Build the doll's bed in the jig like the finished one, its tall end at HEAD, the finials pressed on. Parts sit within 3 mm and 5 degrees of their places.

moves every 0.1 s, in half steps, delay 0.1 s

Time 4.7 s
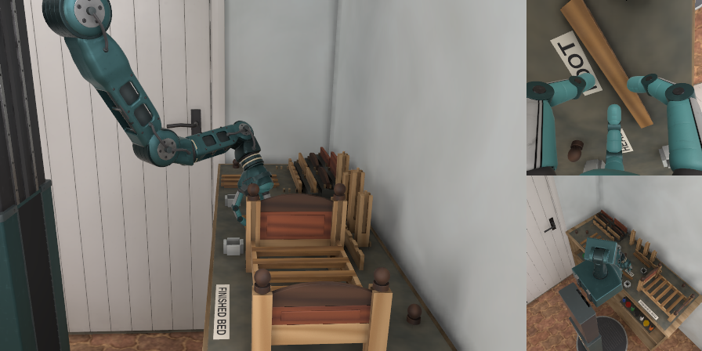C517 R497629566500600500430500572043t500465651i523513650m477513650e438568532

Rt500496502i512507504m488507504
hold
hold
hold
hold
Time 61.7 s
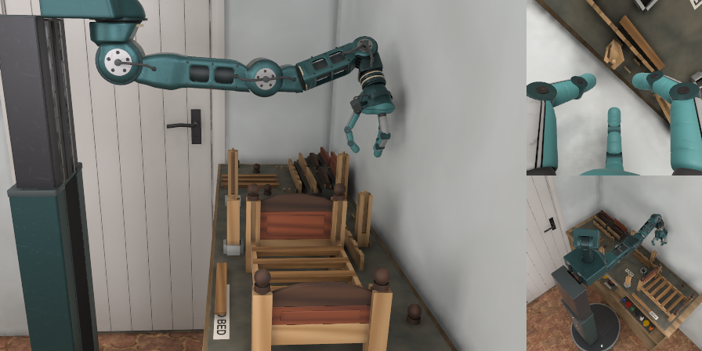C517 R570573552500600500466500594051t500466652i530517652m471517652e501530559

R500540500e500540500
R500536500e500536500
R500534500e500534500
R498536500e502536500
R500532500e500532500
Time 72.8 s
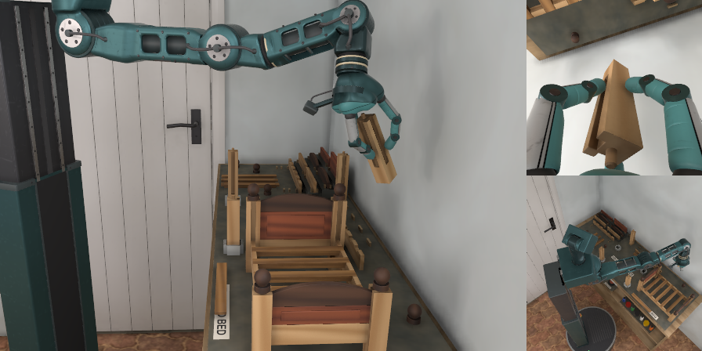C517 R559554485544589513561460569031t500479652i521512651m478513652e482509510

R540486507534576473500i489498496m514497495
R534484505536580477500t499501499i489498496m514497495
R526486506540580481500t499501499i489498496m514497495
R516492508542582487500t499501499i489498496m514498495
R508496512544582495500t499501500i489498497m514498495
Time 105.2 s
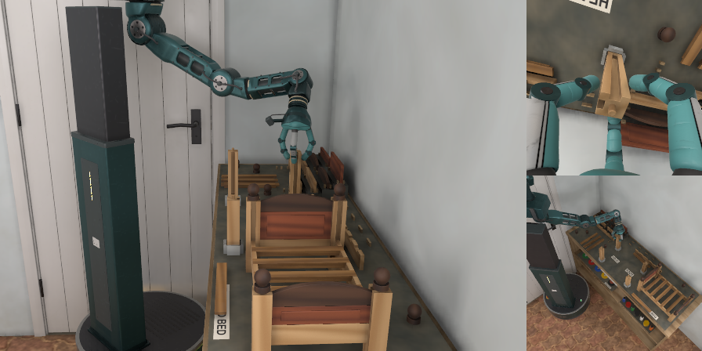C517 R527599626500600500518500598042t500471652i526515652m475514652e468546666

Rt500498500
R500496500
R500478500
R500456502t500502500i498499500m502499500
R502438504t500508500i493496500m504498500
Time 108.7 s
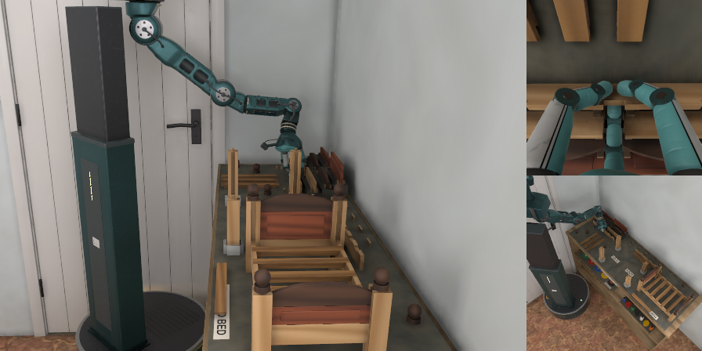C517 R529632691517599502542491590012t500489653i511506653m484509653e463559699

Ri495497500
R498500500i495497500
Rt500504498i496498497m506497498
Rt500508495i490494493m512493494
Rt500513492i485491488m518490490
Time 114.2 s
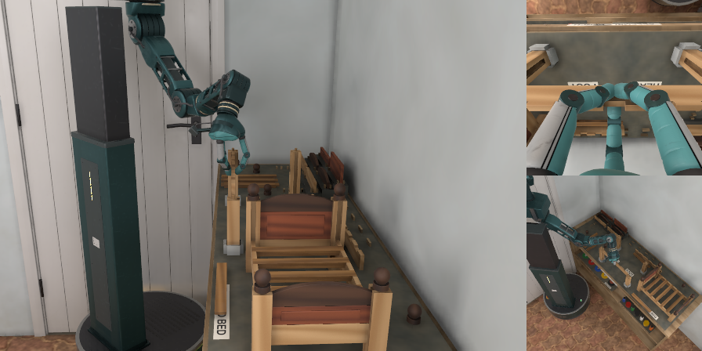C517 R479597579508600500544496590004t500494652i506504652m484509652e441560642

R500502500
hold
hold
R500514500
R498532500
R498548500
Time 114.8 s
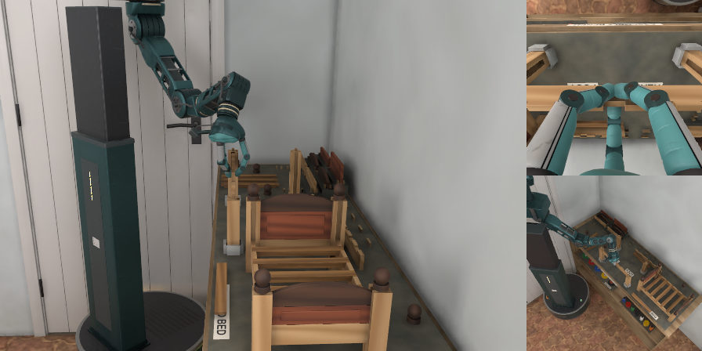C517 R479599579508600500544496590004t500494652i506504652m484509652e440561643

R500556500
R500558500
R500556500
R498552500
R498544500
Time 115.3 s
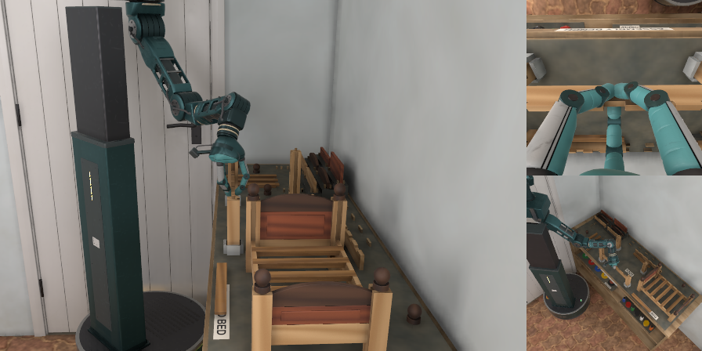C517 R479612579508600500544496590004t500494652i506504652m484509652e439563644

R500532500
R500522502
R500510502500498502500
hold
R500500500500500500500
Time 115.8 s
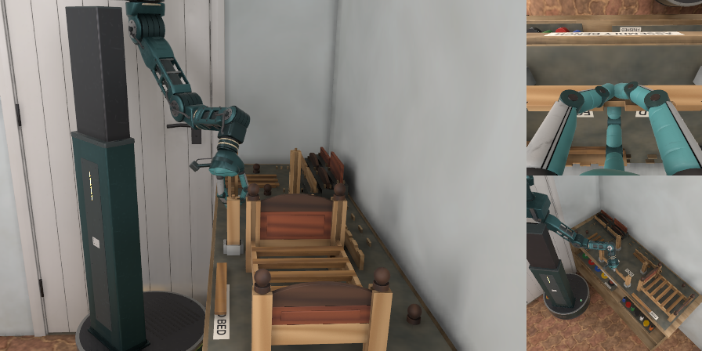C517 R479622579508600500544496590004t500494652i506504652m484509652e438564645

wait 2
Rt500505496i492495494m512493494
Rt500492499i505503499m502499498
Rt500483500i514508501m496503500
Rt500483501i515509501m495503500
Rt500488501i513508502m494503501
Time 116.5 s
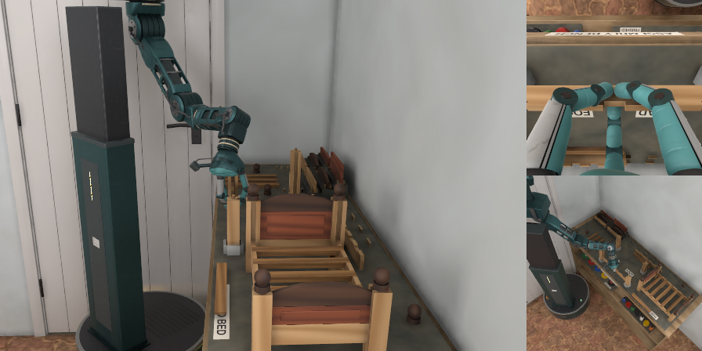C517 R479622579508600500544496590014t500486651i511506651m483510652e438564645

Rt500496500i505503500m497502500
Ri501501500m499500500
R500496500t500501500
R500480500
R500462500t500500501
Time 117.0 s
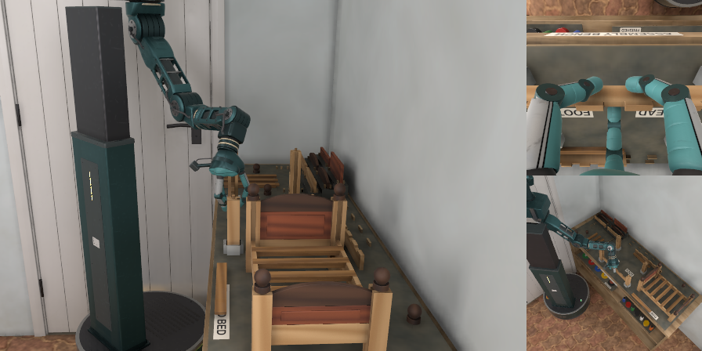C517 R479622579508600500544496590033t500475652i522512652m478512652e438564645

R500458502494500496500t500499500
R504460508488498490500
R516462526482494484500
R535458545480488478500
R551462569480482478500
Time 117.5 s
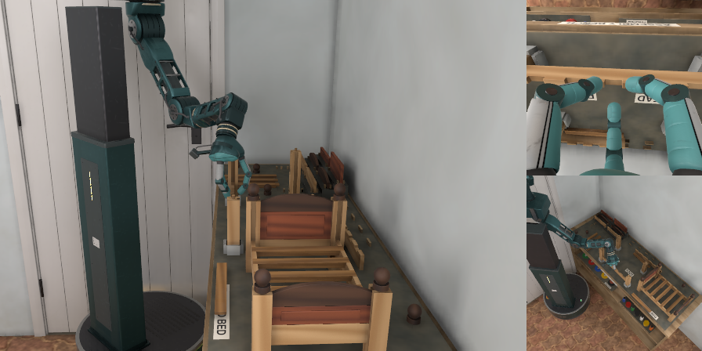C517 R480611581515599492542501591033t500475652i522512652m479512652e436569650

R563466585484478482500
R569472593488476486500
R570478595492474490500
R568484597494472492500
R564486599496470494500
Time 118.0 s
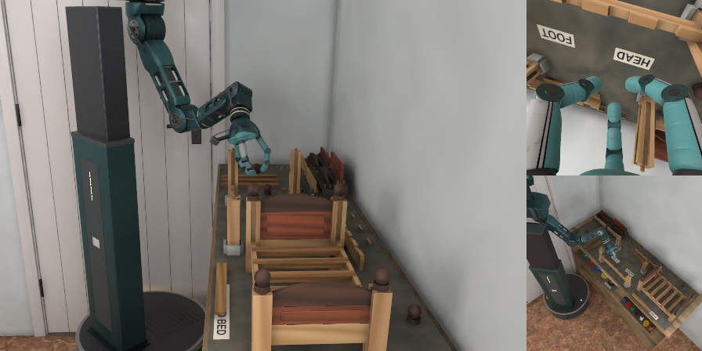C517 R498603604532593483523509597033t500475652i522512652m479512652e434578665

R560490601494468496500
R560492603492464498500
R556496607490458500500
R554496607488456502500
R550500607486454504500
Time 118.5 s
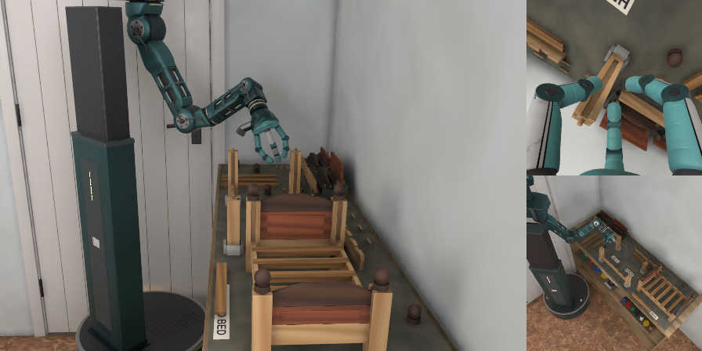C517 R513600629539591487495516599033t500475652i522512652m479512652e435580677

R548502609486452506500
R544506611482450506500
R542508613480448506500
R538510613478448506500
R534512613476448506500
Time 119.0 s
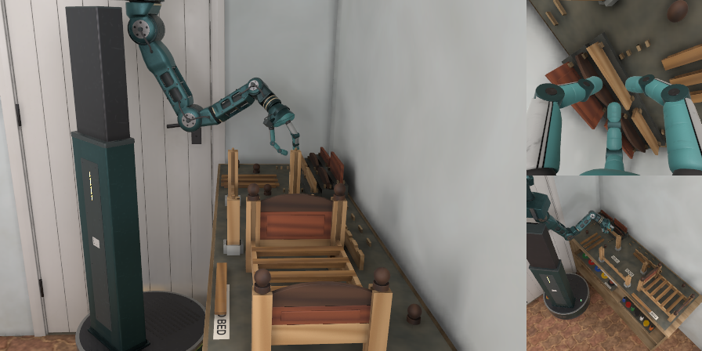C517 R526601659538592491452528583033t500475652i522512652m479512652e436581687

R530516616476448506500
R528518616474446506500
R526522616472446506500
R522526616470448506500
R518532612470448508500
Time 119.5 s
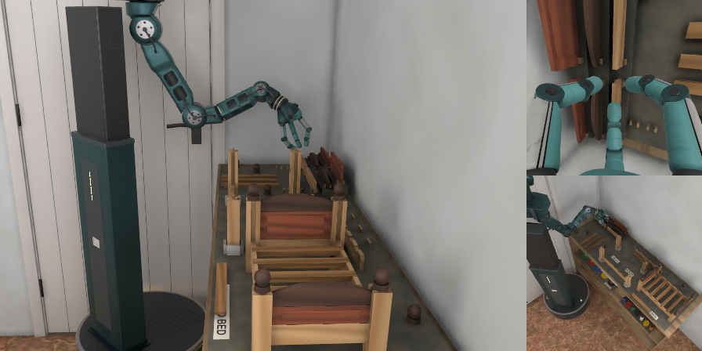C517 R535605694537592486415540536033t500475652i522512652m479512652e437580698

R514538604472450508500
R509544580478462510500
R507542552484476512500
R502526524492488508500
hold
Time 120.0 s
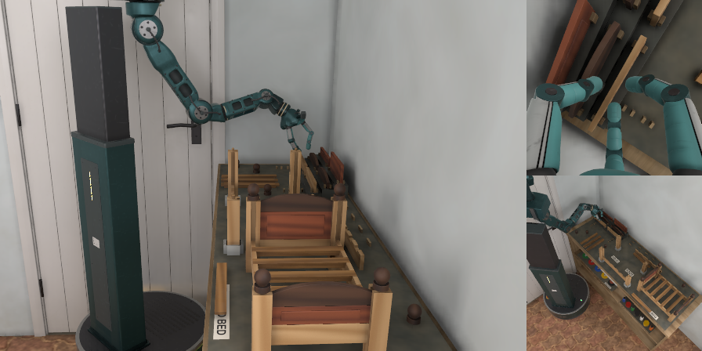C517 R539615717536591479407535493033t500475652i522512652m479512652e440577706

hold
hold
hold
hold
R502518500
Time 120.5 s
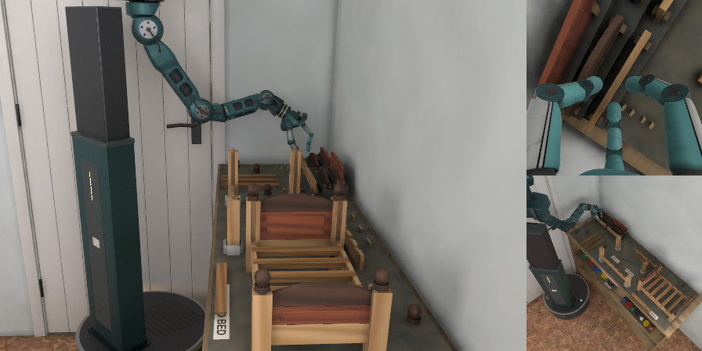C517 R539617718534591478406533490033t500475652i522512652m479512652e440577707

R502536500t500502500i498499500m502499500
R500542500t500505500i496498500m504498500
R498538500
R498530502t500505500i496498500m504498500
R500522502t500505500i496498500m504498500
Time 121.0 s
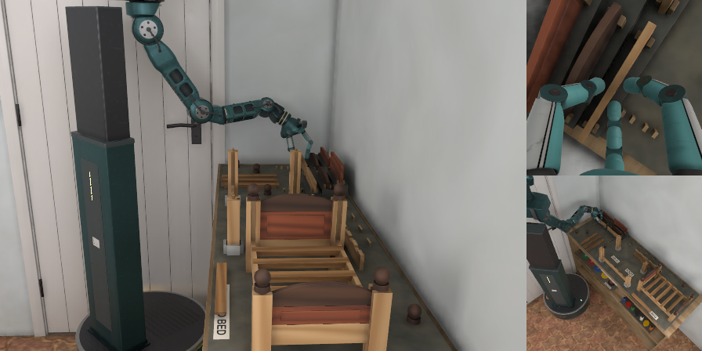C517 R539625718534591478406533490026t500479652i519511652m481511652e440577707

R500510500500500500500t500505500i496498500m504498500
Rt500505500i496498500m504498500
R500500500t500499500i496498500m504497500
Rt500499500i499500500m505497500
R498500500i501500500m505497500
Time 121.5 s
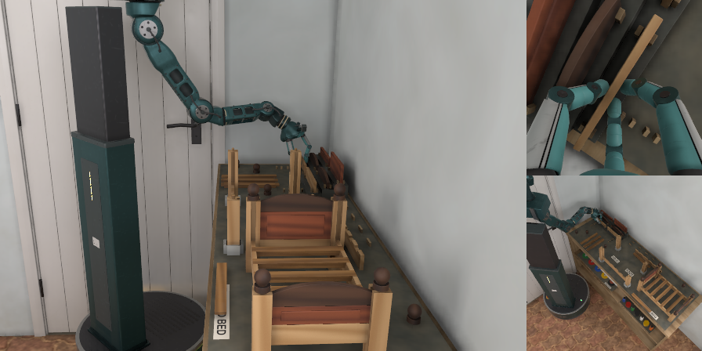C517 R539628718534591478406533490016t500483653i514508653m485508653e440577707

R496500498m506497499
R496500498m507496499
R496500500m506496499
R496500500m506496499
Rt500507497i494496497m507496495
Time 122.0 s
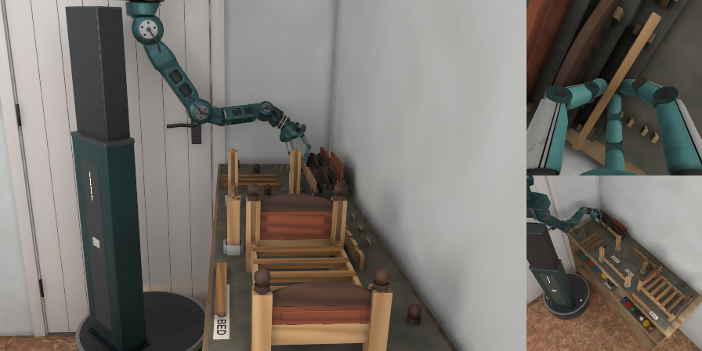C517 R538628718534591478406533490014t500481653i515508653m491505654e440578706

Rt500512495i488493494m512493491
Rt500516493i484491491m517490488
Rm516491489
hold
R502496500
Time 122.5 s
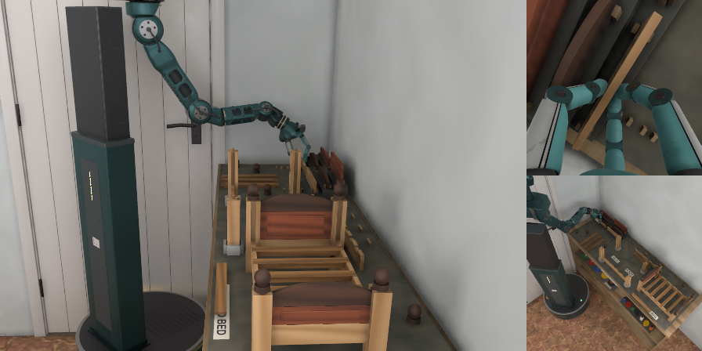C517 R537628718534592478406532490005t500482653i507504649m494504652e439578706

R502478500
R500454498500502500500
R496428484500508500500
R487414464500518502500
R477412440502530504500
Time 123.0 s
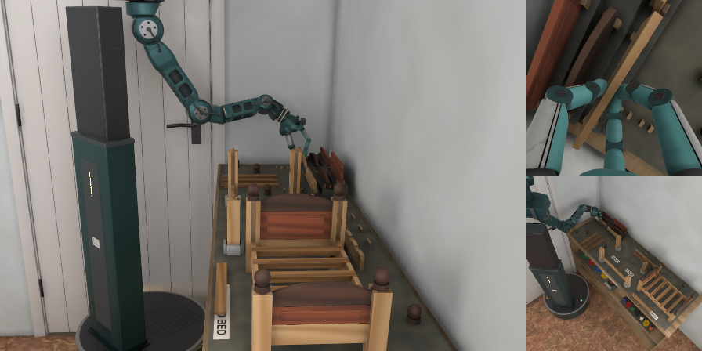C517 R537619717533591477406532492005t500482653i507504649m494504652e439578706

R471420420504540504500
R467432407504546506500
R464440399504550506500
R462446395504552506500
R462452393504552506500
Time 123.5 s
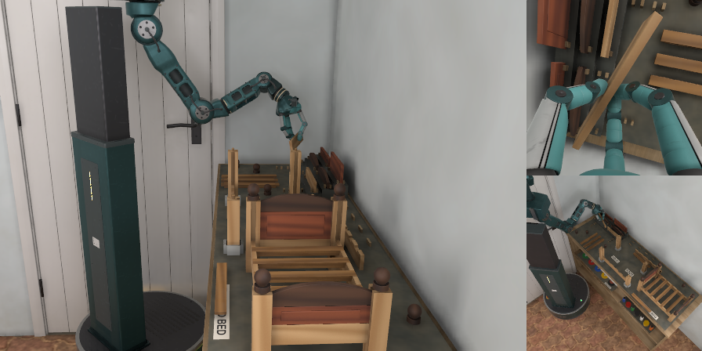C517 R530600698522593472407529523005t500482653i506504649m494504652e442577702

R462456391504554506500
R462458389504554508500
R460464389504554508500
R460468389504556506500
R460472387502556506500
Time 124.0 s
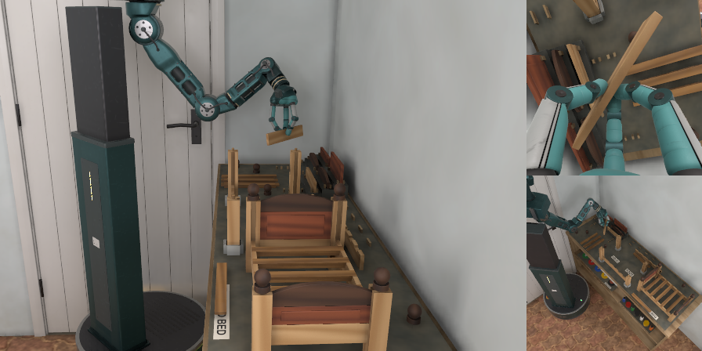C517 R518587666500596471431521569005t500482653i506504649m494504652e450572693

R460474385504556508500
R460478387504554508500
R460484389504552506500
R467492407502544504500
R473496428502534504500
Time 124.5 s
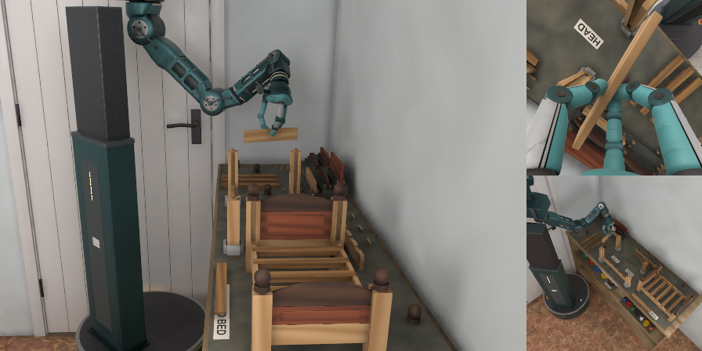C517 R506581635481596480474514595005t500482653i506504649m494504652e458563677

R485498462500520502500
hold
R500500502
hold
hold
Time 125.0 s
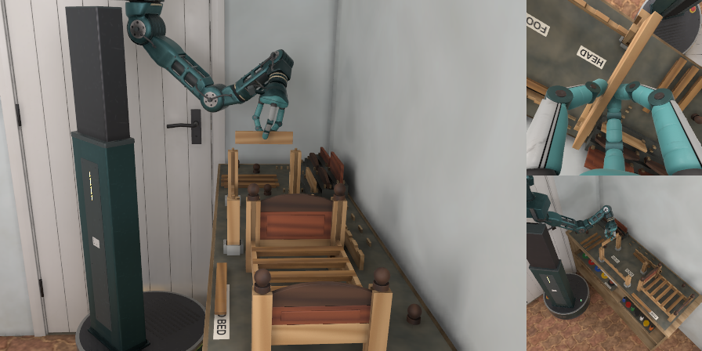C517 R503581626477596485490513599005t500482653i506504649m494503652e460560670

hold
R502512500504498506500
R502522502506498508500
R502522500504500506500
R500516500
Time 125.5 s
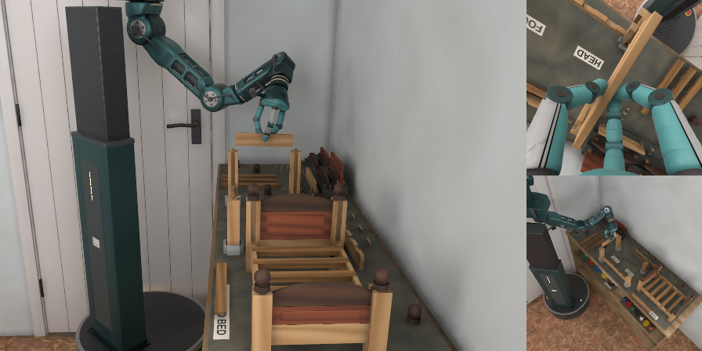C517 R503582626474596486489511599005t500482653i506504649m494503652e460559670

R500512500
R502510502
R504508502500500498500
R504506500500500496500
R500508500500500494500
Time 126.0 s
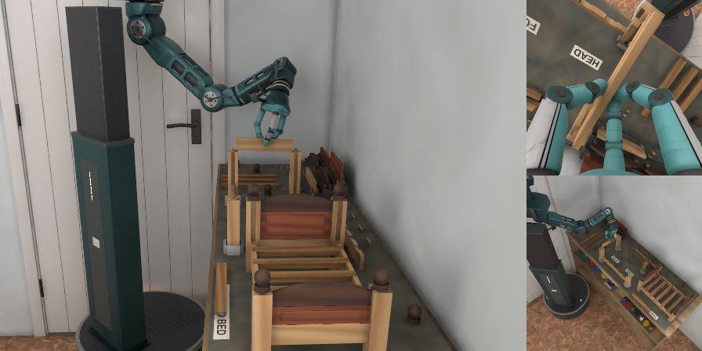C517 R503587626473596487489510599005t500482653i506504649m494503652e460560670

R498510500500500492500
R496508500
hold
hold
hold
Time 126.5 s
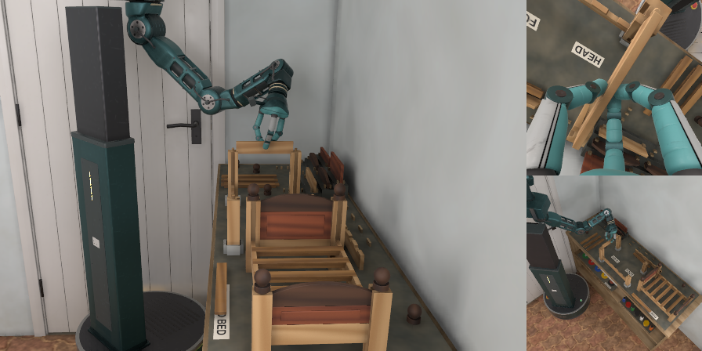C517 R503589626478597487489511599005t500482653i506504649m494503652e458562670

R500512500
R500524500
R500538500
R500548502
R500554502
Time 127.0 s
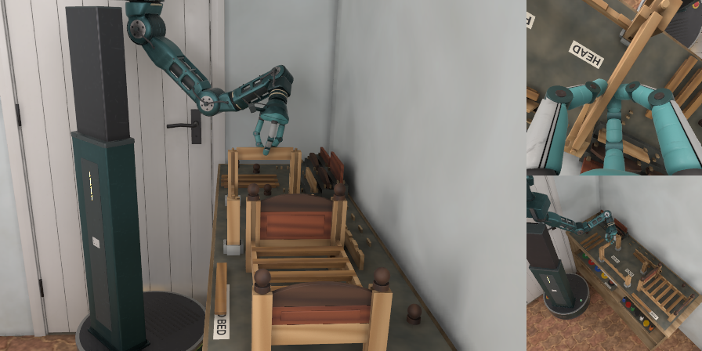C517 R503593626477597487489511599005t500482653i506504649m494503652e456563671

R500554500
R500554500
R500552500500500500500
R500552502
R500552502
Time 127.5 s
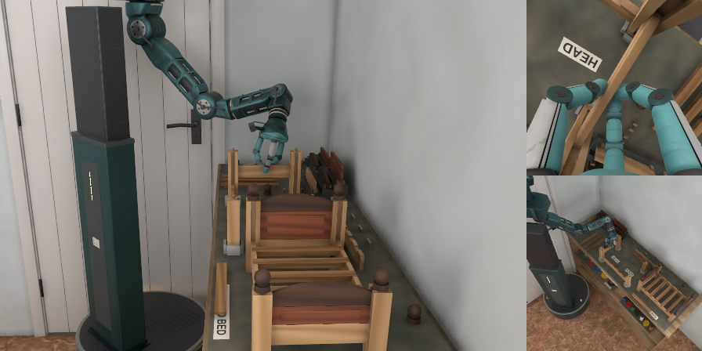C517 R503608626477596487489511599005t500482653i506504649m494503652e453567672

R500546500
R500538500500500500500
R500530500
R500520500
R500510500
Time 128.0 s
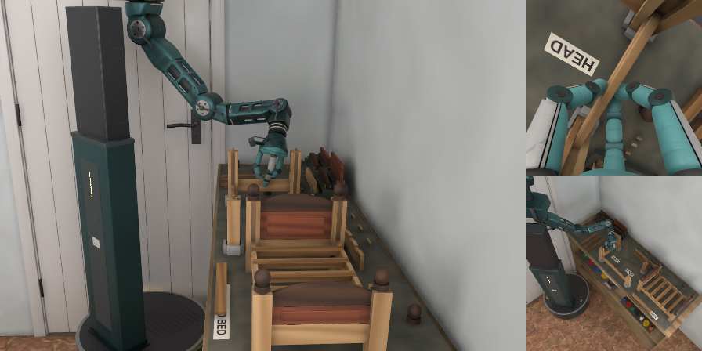C517 R503621626477596487489510599005t500482653i506504649m494503652e453567672

hold
hold
Rt500511495i494496496m511493493
Rt500504499i498499499m504498498
Rt500499500i501500500m499500500
Rt500499500i501501500m499501500
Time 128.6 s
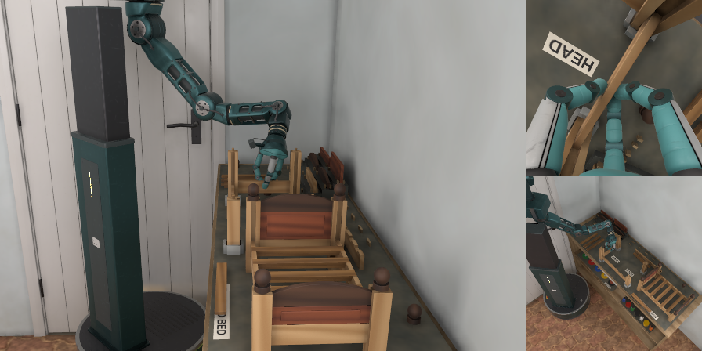C517 R503621626477596487489510599006t500481654i507504649m494504652e452568672

Rt500499500i502501500m498501500
Rt500498499i502501500
Rt500495499i506504501m493504500
Rt500492499i510506502m485509500
Rt500495499i510506502m487507500
Rt500499500i508504502
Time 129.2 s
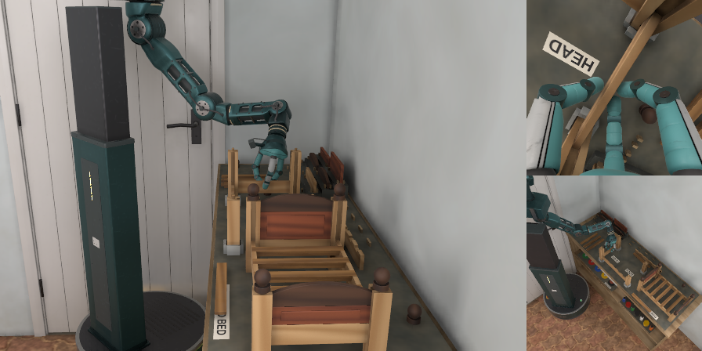C517 R503621626477596487489510599021t500475653i513508650m486508652e452568672

R500496500t500502500
R500480500
R500464502t500502500m501499500
R500458506500498500500t500503499i497498499m504498499
R498458516500494500500t500501500i500500501m501499500
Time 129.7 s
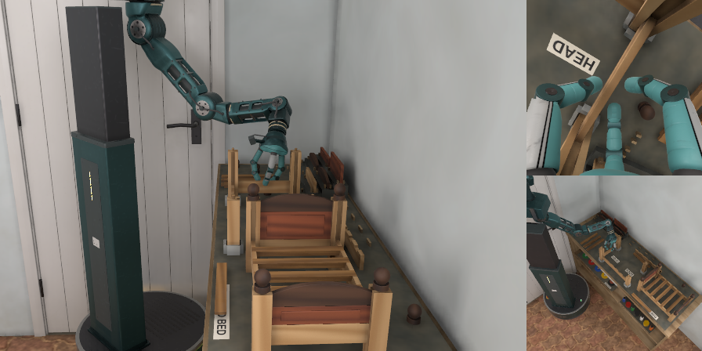C517 R503617626477596487489510599033t500475652i521512652m478513652e452568672

R497466544500486500500t500504499i496498499m504498499
R493476574500478500500t500500501i502501501m499501501
R492482598500472498500
R492484612500468496500
R492488616500466498500t500499500
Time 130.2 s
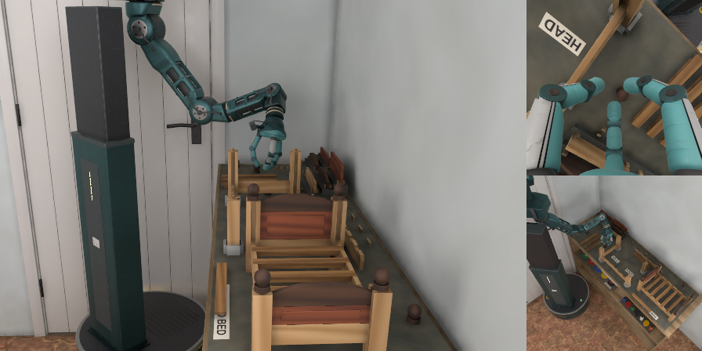C517 R503609641481597484474511596029t500477653i520511652m480512652e447574681

R490490616500466498500
R490490616500468498500
R492492616500468498500
R492494616502466498500
R492494616502466496500
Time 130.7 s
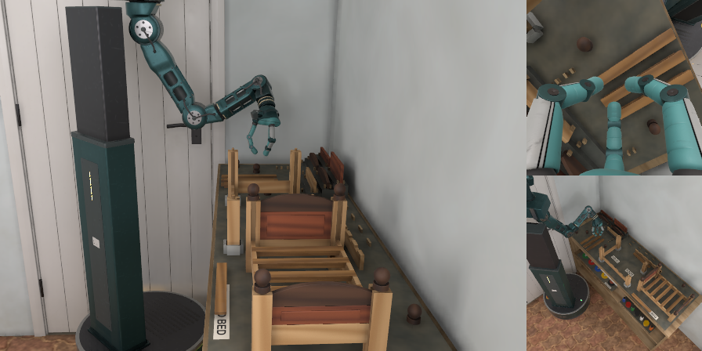C517 R501606669489597478448513585031t500476653i521512653m479512653e437580695

R490496614500466496500
R492498608500468498500
R493498592502472498500
R495498570502480498500
R497500538502490500500
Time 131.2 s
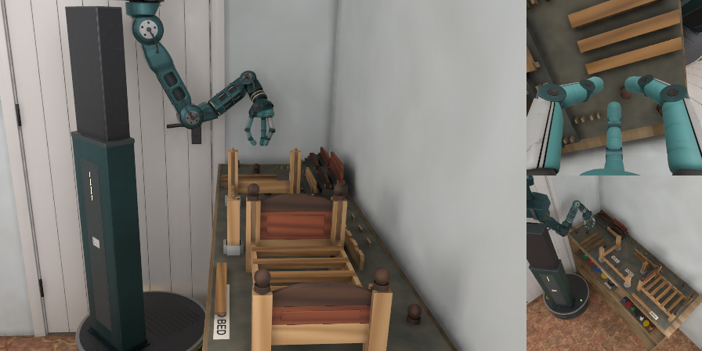C517 R498605700499597476425515564031t500476653i521512653m479512653e431582705

hold
R500500500500500500500
hold
hold
hold
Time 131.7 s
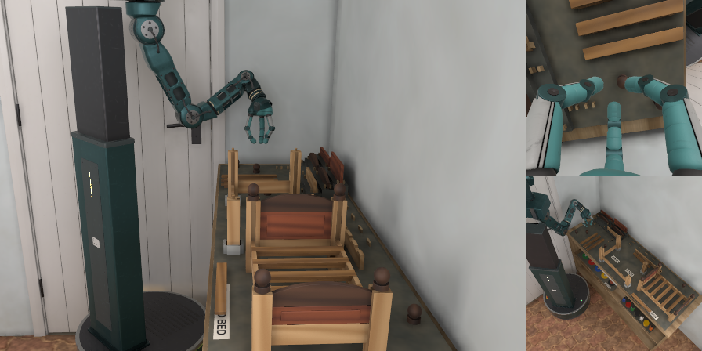C517 R498605707501597476421515559031t500476653i521512653m479512653e430582707

B494500498
B483500495
B471500491
B460500487
R494496492 B451501484
